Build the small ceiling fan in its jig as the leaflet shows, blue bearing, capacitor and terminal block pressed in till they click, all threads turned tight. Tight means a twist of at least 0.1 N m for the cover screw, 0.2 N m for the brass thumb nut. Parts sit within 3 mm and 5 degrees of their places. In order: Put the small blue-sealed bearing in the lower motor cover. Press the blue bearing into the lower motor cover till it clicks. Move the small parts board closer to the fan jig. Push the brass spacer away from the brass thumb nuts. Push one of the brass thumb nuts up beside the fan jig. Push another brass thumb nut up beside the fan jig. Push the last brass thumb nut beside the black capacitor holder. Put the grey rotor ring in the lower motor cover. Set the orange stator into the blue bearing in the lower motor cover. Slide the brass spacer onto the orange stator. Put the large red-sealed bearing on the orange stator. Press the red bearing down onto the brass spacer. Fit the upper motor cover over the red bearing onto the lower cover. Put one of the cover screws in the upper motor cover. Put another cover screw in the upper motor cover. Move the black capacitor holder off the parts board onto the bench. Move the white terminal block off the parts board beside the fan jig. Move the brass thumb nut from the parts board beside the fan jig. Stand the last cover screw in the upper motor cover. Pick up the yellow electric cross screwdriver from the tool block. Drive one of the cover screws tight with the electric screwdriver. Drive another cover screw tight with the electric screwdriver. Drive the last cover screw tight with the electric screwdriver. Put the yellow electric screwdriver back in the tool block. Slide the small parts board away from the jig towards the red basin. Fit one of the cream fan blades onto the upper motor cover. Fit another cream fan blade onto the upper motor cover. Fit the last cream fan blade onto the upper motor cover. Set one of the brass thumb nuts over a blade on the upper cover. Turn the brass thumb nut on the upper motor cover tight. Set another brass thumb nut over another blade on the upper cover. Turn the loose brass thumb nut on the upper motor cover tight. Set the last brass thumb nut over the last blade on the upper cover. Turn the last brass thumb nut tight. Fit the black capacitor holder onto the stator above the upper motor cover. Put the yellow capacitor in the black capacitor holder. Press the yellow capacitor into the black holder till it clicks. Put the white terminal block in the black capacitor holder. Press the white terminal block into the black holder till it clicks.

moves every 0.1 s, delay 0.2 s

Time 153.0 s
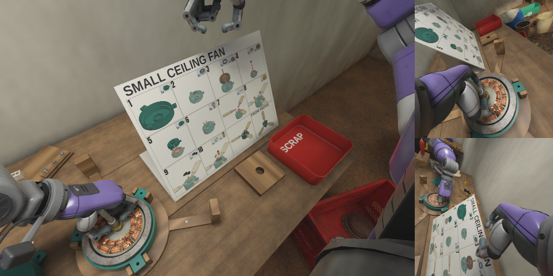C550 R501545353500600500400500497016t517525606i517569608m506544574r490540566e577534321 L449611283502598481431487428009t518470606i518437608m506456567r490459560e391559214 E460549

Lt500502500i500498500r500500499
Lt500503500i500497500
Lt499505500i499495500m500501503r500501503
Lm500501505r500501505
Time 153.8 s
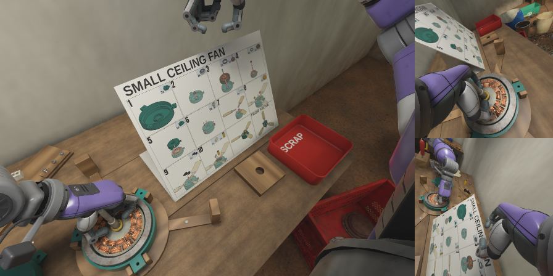C550 R501545353500600500400500497016t517525606i517569608m506543574r490540566e577534321 L449611283502598481431487428017t517476606i517431608m506457572r490460564e391559214 E460549

L500477501
L500473501
L500465500
L500460500
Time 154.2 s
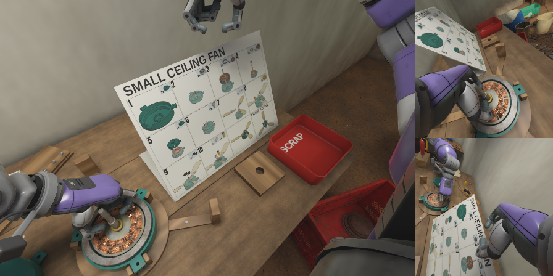C550 R501545353500600500400500497016t517525606i517569608m506544574r490540566e577534321 L449605283502598481431487428017t517476606i517431608m506457574r490460566e390555215 E460549

L500465500
L500476500
L500487500
hold
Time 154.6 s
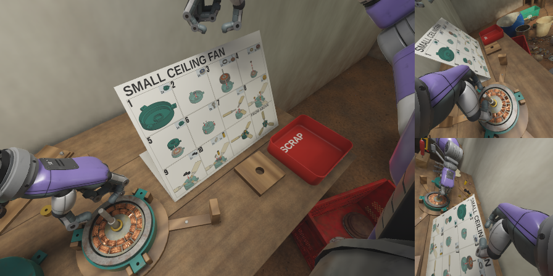C550 R501545353500600500400500497016t517525606i517569608m506544574r490540566e577534321 L449591283502598481431487428017t517476606i517431608m506457574r490460566e388549216 E460549

hold
L500500500
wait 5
E506499
E526499
E556498
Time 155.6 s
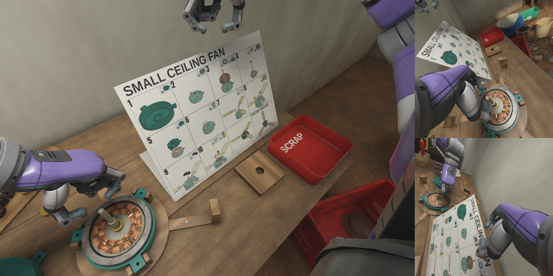C550 R501545353500600500400500497016t517525606i517569608m506544574r490540566e577534321 L449587283502598481431487428017t517476606i517431608m506457574r490460566e388547216 E460549

E590497
E620496
E643496
E655496
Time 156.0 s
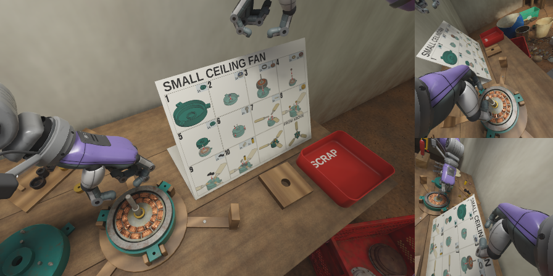C550 R530545348500600500402500521016t517525606i517569608m506543574r490540566e597534299 L463588292497598481416487446017t517476606i517431608m506457574r490460566e388547242 E473549

E656496
E644496
E622496
E591497
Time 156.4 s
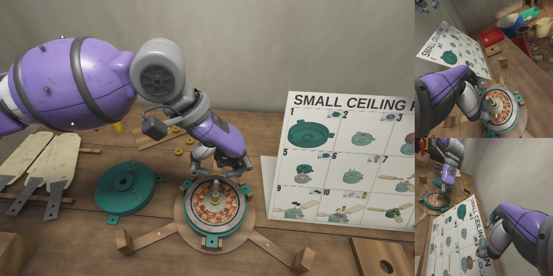C549 R594546304500600500433500574016t517525606i517569608m506544574r490540566e619535226 L507588299487598486401487506017t517476606i517431608m506457574r490460566e417548302 E509548

E555498
hold
hold
hold
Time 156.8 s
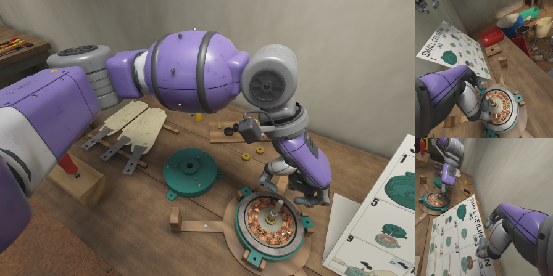C548 R615546262500600500466500594016t517525606i517569608m506544574r490540566e609535180 L532588289483598492410487542017t517476606i517431608m506457574r490460566e450548326 E531547

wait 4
Lt501502504i499496506m500500505
Lt501511513i500485515m499496522
Lt500524517i501472516m498473543
Lt498531512i506471509m500448544
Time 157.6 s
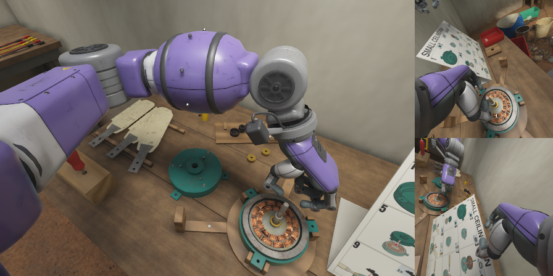C548 R615546260500600500467500595016t517525606i517569608m506544574r490540566e608535178 L533588288482598493411487544018t517477607i517430609m506457575r490460566e452548327 E532547

Lt499523504i506481501m501444527
Lt498512499i505492499m502462507
Lt499505499m501483500
hold
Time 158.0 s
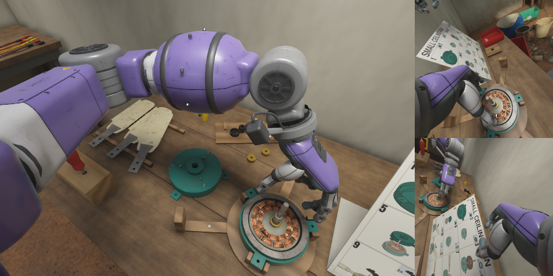C548 R615546260500600500467500595016t517525606i517569608m506544574r490540566e608535178 L533588288482598493411487544089t516507624i521397625m505410626r490460566e452548327 E532547

L499500501t500494501i501506501m500503500
L497501509500497500500t500489501i501512501m500510500
L494502519501493500500t500488501i500514501m500511500
L489504532502488500500t499488500i500512500m500512500
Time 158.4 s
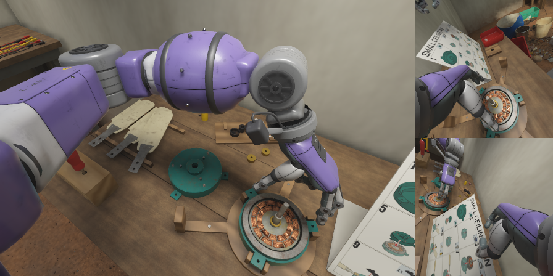C548 R615546260500600500467500595016t517525606i517569608m506544574r490540566e608535178 L533588289482598493411487544096t515510624i523396625m506395626r490460566e451548327 E532547

L486506542502484499500t500488500i500512500m500512500e470494498
L484507549502481499500t500488500i500511500m500512500
R500500500 L484506551503480499500t500494500i500505500m500512500
L483506552503480499500t500496500i500505500m500505500
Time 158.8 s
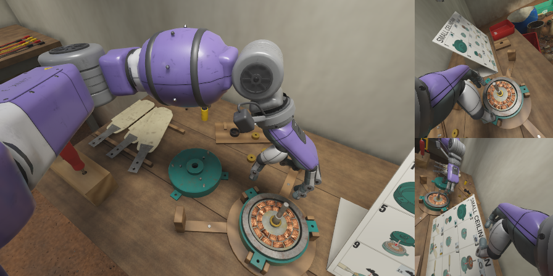C548 R615546260500600500467500595016t517525606i517569608m506544574r490540566e608535178 L529590301484598492405487529068t515494624i524413625m506410625r490460566e442547327 E532547

L483506551503481499500t500497500m500505500
L483507551503481499500t500497500m500502500
L483507551503480499500t500499500
L484507550503480499500t500494499i500504499m500504499r500499498
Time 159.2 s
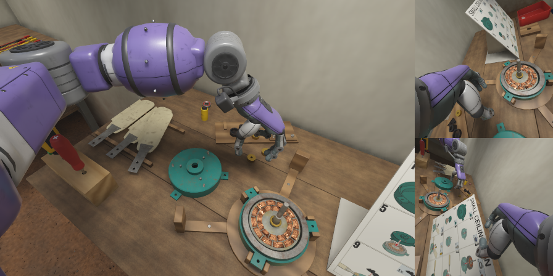C548 R615546260500600500467500595016t517525606i517569608m506544574r490540566e608535178 L523592322488599491401488501052t515487624i524421625m506420626r490460566e431546325 E532547

L484507552503480499500t500499500i500501500m500501500r500500501
L484507551503481499500i500499500m500499500r500500501e494497498
L484507550503481499500t500501500m500498500
L483506552503480499500i500499500
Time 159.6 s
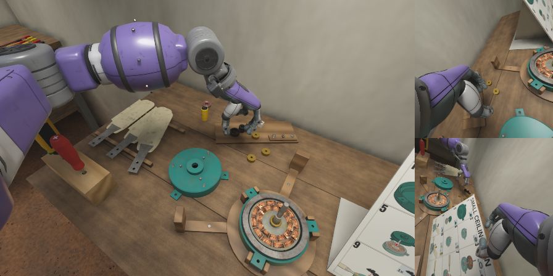C548 R615546260500600500468500595016t517525606i517569608m506544574r490540566e608535178 L517595344492599492404490472044t515483624i524424625m506424625r490459565e426546323 E532547

L483507550503481500500
L484507551503481500500
L484507551503480499500
L484507550504480499500
